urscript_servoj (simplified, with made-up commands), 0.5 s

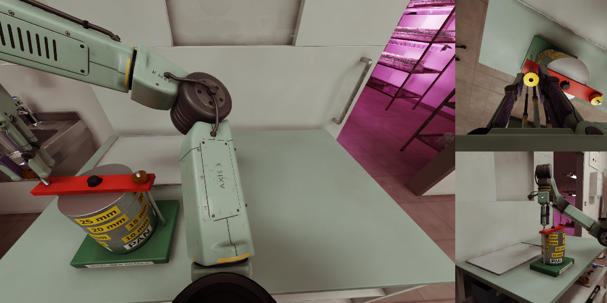R joints -1 118 -60 92 123 -115 -96, 464 345 280, 0 0 -100, 41 -91 0, 26. Torso joints 610. Base. Head -3 40. Camera 241 -4 489, 76 -4 -64, -5 -100 0
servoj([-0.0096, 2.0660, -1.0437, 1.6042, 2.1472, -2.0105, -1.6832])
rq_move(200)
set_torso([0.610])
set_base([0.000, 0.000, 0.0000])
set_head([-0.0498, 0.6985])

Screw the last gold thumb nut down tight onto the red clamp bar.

servoj([-0.0146, 2.0353, -1.0395, 1.6259, 2.1245, -2.0118, -1.9927])
rq_move(255)
set_head([-0.0518, 0.6982])
